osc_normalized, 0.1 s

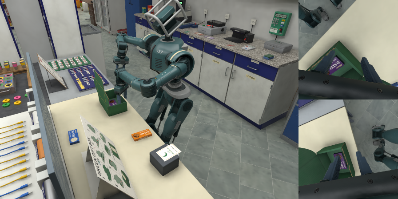R 329 -212 213, 17 0 -99, -99 0 -17, 40. L 405 49 126, 1 -1 -100, 77 64 0, 67. Base. Camera 740 1242 906, -35 -77 -54, -91 42 -1

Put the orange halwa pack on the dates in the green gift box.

[0.000, 0.000, 0.000, 0.000, 0.000, 0.000, 0.28, -0.008, 0.138, -0.014, -0.007, -0.002, 0.143, -0.21, 0.000, 0.000, 0.000]
